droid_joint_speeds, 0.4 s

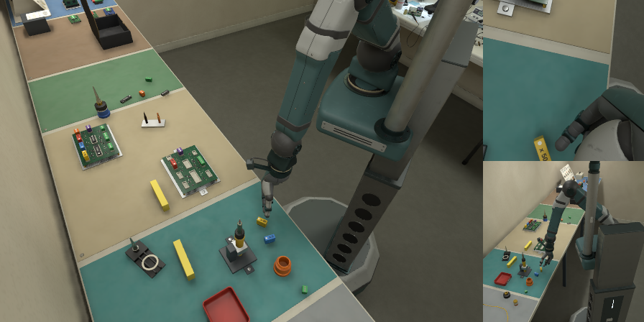R joints -76 40 124 8 135, 153 432 62, -29 61 -74, 43 -61 -67, 13, tips 15 27 124, 16 66 125, 6 43 74. Torso joints 756. Base. Camera -47 902 849, 35 -57 -75, -85 -53 1

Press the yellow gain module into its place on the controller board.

[0.08, 0.00, 0.08, -0.35, -1.33, 0.84, 0.000, 0.000, 0.000, 0.000, 0.000, 0.000, 0.000, 0.000, 0.000, 0.000, 0.000, 0.000, 0.000]
